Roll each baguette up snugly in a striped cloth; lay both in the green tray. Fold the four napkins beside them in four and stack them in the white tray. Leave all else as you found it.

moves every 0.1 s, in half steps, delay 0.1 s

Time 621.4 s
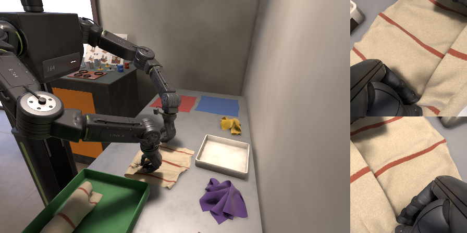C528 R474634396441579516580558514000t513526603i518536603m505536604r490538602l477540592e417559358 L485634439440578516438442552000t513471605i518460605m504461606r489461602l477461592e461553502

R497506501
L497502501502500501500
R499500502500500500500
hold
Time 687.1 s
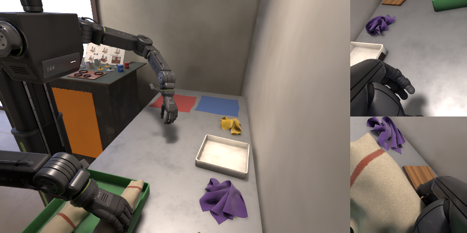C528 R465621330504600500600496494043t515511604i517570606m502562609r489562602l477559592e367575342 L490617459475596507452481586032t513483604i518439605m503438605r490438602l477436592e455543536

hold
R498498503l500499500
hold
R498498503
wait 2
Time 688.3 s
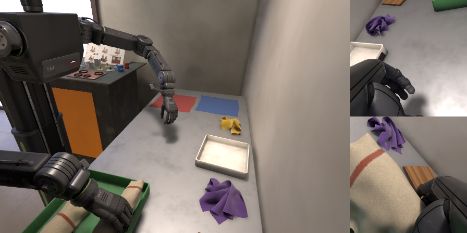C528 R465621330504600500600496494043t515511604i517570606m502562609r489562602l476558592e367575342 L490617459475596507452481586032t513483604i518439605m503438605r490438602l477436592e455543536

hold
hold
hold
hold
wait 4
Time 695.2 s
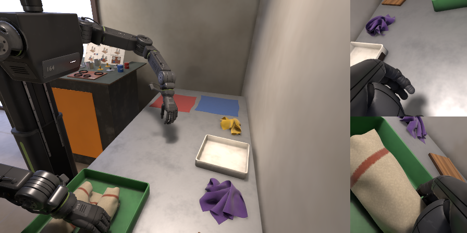C528 R447639335503600501600497501042t515511604i517570606m502561609r489561602l477558592e351576345 L490617459475596507452481586032t513483604i518439605m503438605r490438602l477436592e455543536

Rt498499502i500508501m501509499r500513502l499514499
Rt498482500i501517499m501524497r500523501l499523497
Rt498477498m501522498r500520500l499522495
Rt499481497i500510498m501519497r500514498l501513495
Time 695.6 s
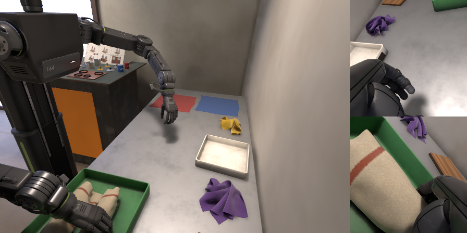C528 R447639335503600501600497501066t513501606i518583606m503577607r489579604l476578591e351576345 L490617459475596507452481586032t513483604i518439605m503438605r490438602l477436592e455543536

Rt500492498i500504499m500508498r500508499l501507496
hold
hold
Rt500501500
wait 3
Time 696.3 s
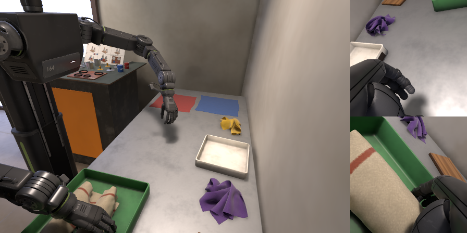C528 R447639335503600501600497501081t513490603i518589604m503589605r489590602l477585587e351576345 L490617459475596507452481586032t513483604i518439605m503438605r490438602l477436592e455543536

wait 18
R497492501
R497484501
R497472501
R497460501
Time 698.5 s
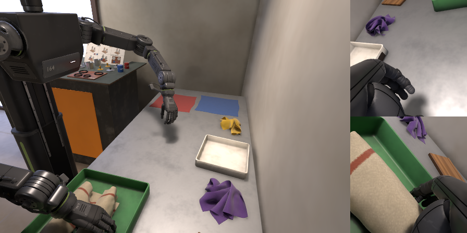C528 R447638335503600501600497501081t513490603i518589604m503589605r489590602l477587586e351576345 L490617459475596507452481586032t513483604i518439605m503438605r490438602l477436592e455543536

R497450501
R497444501
R496442502
R497440501
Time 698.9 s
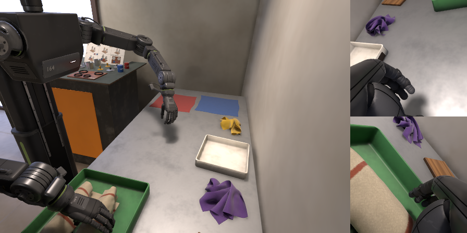C528 R446631335503600501600497501081t513490603i518589604m503589605r489590602l477587586e349573342 L490617459475596507452481586032t513483604i518439605m503438605r490438602l477436592e455543536

R496442502
R497446501
R497458501
R499468502
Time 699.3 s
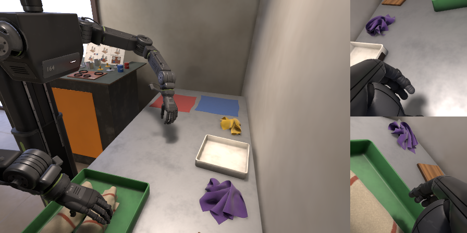C528 R446621335503600501600497501081t513490603i518589604m503589605r489590602l477587586e348569339 L490617459475596507452481586032t513483604i518439605m503438605r490438602l477436592e455543536

R499480502
hold
hold
hold
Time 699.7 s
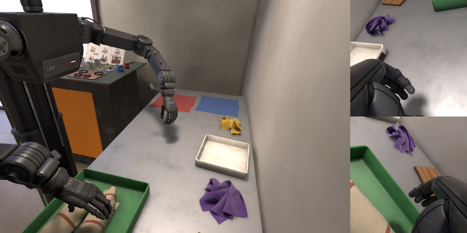C528 R446617335503600501600497501081t513490603i518589604m503589605r489590602l477587586e347567338 L490617459475596507452481586032t513483604i518439605m503438605r490438602l477436592e455543536

hold
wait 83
B505499500
B515496500
B528492500
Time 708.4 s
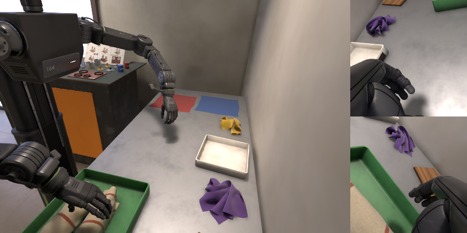C528 R447617335504600501600496501081t513490603i518589604m503589605r489590602l477587586e348567338 L491616458475597507452481586032t513483604i518439605m503438605r490438602l477436592e456543535

B538488501
B545486501
B546486500
B543487500
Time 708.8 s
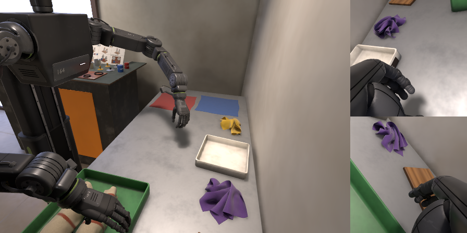C528 R463617325503600501600497501081t513490603i518589604m503589605r489590602l477587586e362568329 L506617449475596507452481586032t513483604i518439605m503438605r490438602l477436592e469543527

B535490501
B524493501
B511497500
hold
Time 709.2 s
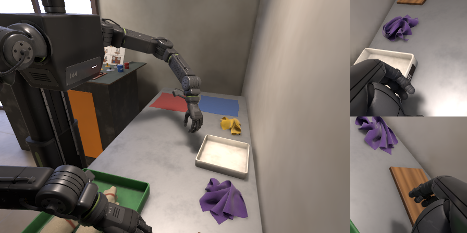C528 R475618318503600501600497502081t513490603i518589604m503589605r489590602l477587586e375567321 L519617441474596507452481586032t513483604i518439605m503438605r490438602l477436592e483543519

hold
hold
hold
hold
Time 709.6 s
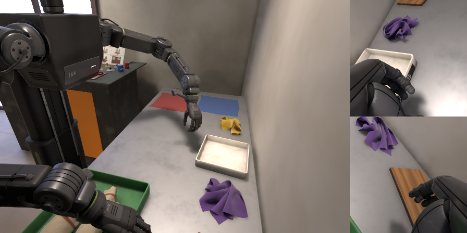C528 R474617319503600501600496502081t513490603i518589604m503589605r489590602l477587586e376567321 L517617442475597507452481586032t513483604i518439605m503438605r490438602l477436592e483543519

hold
R496498502
hold
hold
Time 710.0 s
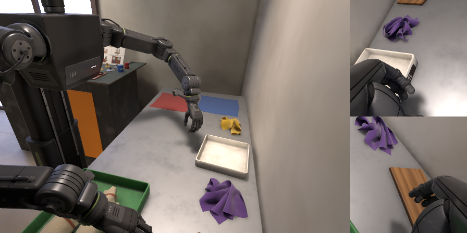C528 R475617318503600501600497502081t513490603i518589604m503589605r489590602l477587586e376567321 L518617442475596507452481586032t513483604i518439605m503438605r490438602l477436592e483543519

hold
hold
hold
hold
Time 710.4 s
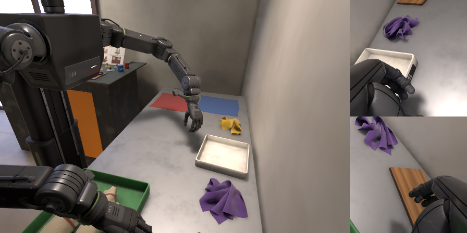C528 R475617318503600501600497502081t513490603i518589604m503589605r489590602l477587586e376567321 L518617442475596507452481586032t513483604i518439605m503438605r490438602l477436592e483543519

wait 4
R503498506500498500500t500509501i500497501m500496500r500496500l500497502
R509498512500496500500t500514501i500491501m500491500r500491500l500493504
R520498521500492500500t500516501i500488501m500487500r500489500l500490505
R529498529500488500500t500513500i500488500m500488500r500489500l500490504
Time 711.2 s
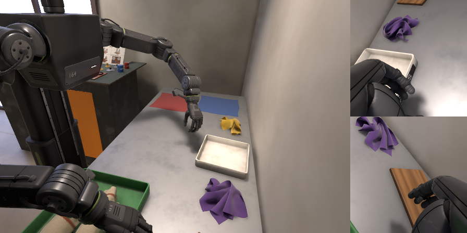C528 R475617319503600501600497503074t513498604i518585605m503585605r489585603l477584588e377568321 L518617442475596507452481586032t513483604i518439605m503438605r490438602l477436592e483543519

R544498540500482500500t500506500i500489499m500488500r500489500l500490502
R554498550500478500500i500501500m500499500r500493500l500497500
R563498558498474499500t500510500i500498500m500498500r500493500l500497499
R567496563498472499500t500502500i500497500m500498500r500499500l500504499
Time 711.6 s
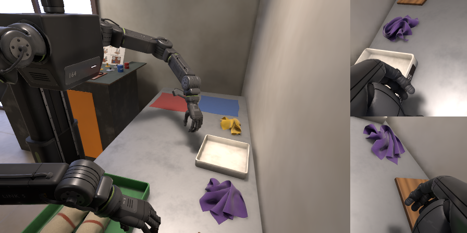C528 R482617325503600501599497511050t513509604i518572605m503572605r489572603l477570593e383570322 L518617442475596507452481586032t513483604i518439605m503438605r490438602l477436592e483543519

R569498564498472499500i500496500m500495500r500498500l500500499
R571500565500472500500t500499500i500499500m500499500
R572506563500472500500t500509499i500496500m500499500
R571512561500470500500t500499500i500498500m500498500l499501499
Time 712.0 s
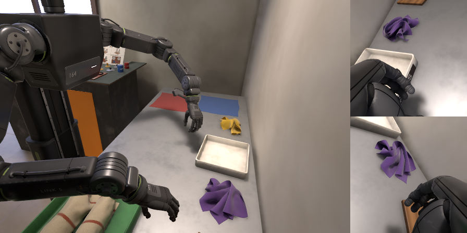C528 R494618335502600501596498527045t513512604i518570605m503569605r489569603l477570592e396574325 L518617442475596507452481586032t513483604i518439605m503438605r490438602l477436592e483543519

R570520558500470500500m500498500l499500500
R571526556500472500500
R571530553498472499500l500499500
R572534552499474497500
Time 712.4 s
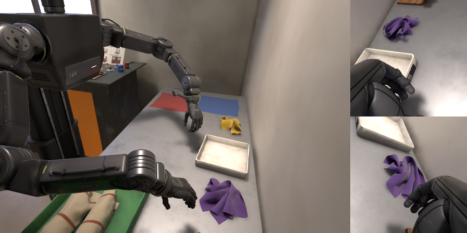C528 R506621345501600501590498543043t513512604i518568605m503568605r489569603l476570592e411577331 L518617442475596507452481586032t513483604i518439605m503438605r490438602l477436592e483543519

R569534548499474497500
R564532545499476497500
R556528540498478499500
R545522534498482499500
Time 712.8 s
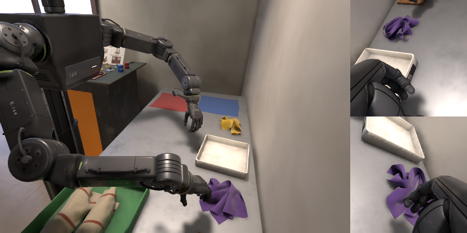C528 R518627353502600501582498557044t513511604i518568605m503568605r489569603l477569592e426577339 L518617442475596507452481586032t513483604i518439605m503438605r490438602l477436592e483543519

R532516524500488500500
R521510515501492498500
R511506509
hold
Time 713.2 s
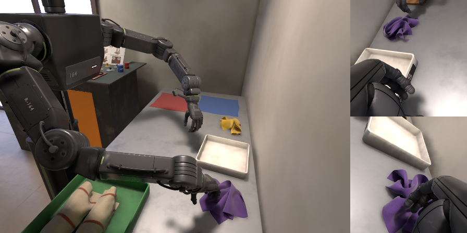C528 R525630357501600502577498564044t513511604i518568605m503568605r489569603l477569592e435574345 L518617442475596507452481586032t513483604i518439605m503438605r490438602l477436592e483543519

hold
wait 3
R497498498
hold
hold
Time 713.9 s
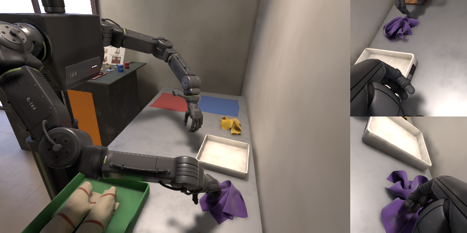C528 R526631358502600502577497564044t513511604i518568605m503568605r489569603l477569592e436574346 L518617442475596507452481586032t513483604i518439605m503438605r490438602l477436592e483543519

hold
R499500502500498500500
R501504503
R504510505500496500500
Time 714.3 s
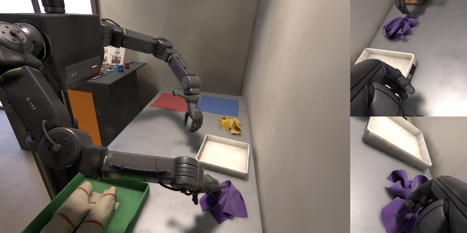C528 R526631358502600502576497565044t513511604i518568605m503568605r489569603l477569592e436574346 L518617442475596507452481586032t513483604i518439605m503438605r490438602l477436592e483543519

R506516506500494500500
R508522510500492500500
R510526511498492499500
R510530511498492499500
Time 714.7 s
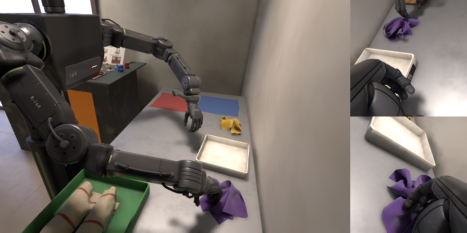C528 R527634359502600502574497567044t513511604i518568605m503568605r489569603l477569592e439573348 L518617442475596507452481586032t513483604i518439605m503438605r490438602l477436592e483543519

R508530510498492499500
R507528509500494500500
R501524505500496500500
R500518504
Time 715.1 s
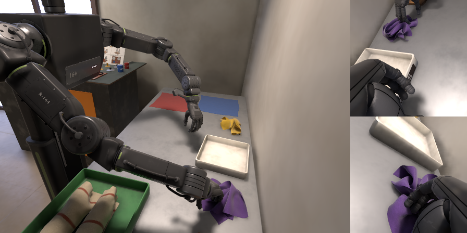C528 R529640360502600502571497570044t513511604i518568605m503568605r489569603l477569592e445570354 L518617442475596507452481586032t513483604i518439605m503438605r490438602l477436592e483543519

R497514501
R496510502
hold
R495504501
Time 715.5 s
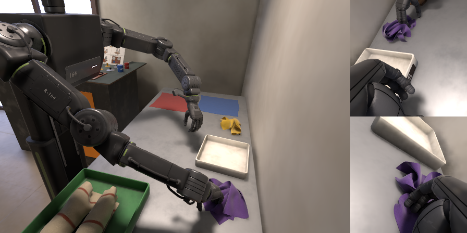C528 R530642360502600502571497571045t513511604i518568605m503567605r489569603l477569592e450566358 L518617442475597507452481586032t513483604i518439605m503438605r490438602l477436592e483543519

hold
Ri500499500
Rt500501500
hold
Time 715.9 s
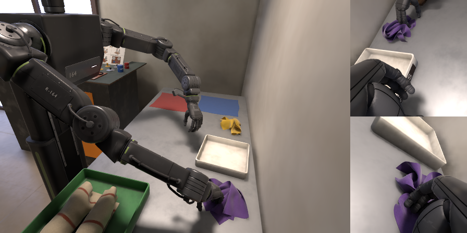C528 R530642361502600502571498571045t513510604i518567605m503567605r489569603l477569592e451565359 L518617442475597507452481586032t513483604i518439605m503438605r490438602l477436592e483543519

Rt500502500
Rt500504500i500497500m500498500r500497500l500497500
Rt500506500i500495500m500495500r500495500l500495500
Rr500495500l500495500
Ri500495500m500495500r500494500l500495500
R493504500i500495500m500495500r500494500l500495500
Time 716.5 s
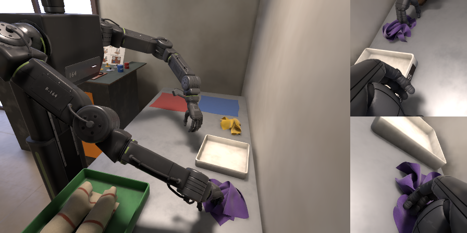C528 R530642360502600502571498571039t513511604i518563605m503563605r489564603l477564592e451565359 L518617442475597507452481586032t513483604i518439605m503438605r490438602l477436592e483543519

Ri500495500m500495500r500494500l500495500
Rt500505500i500495500m500495500r500494500l500495500
Rt500506500i500495500m500495500r500494500l500495500
Ri500495500m500495500r500494499l500495500
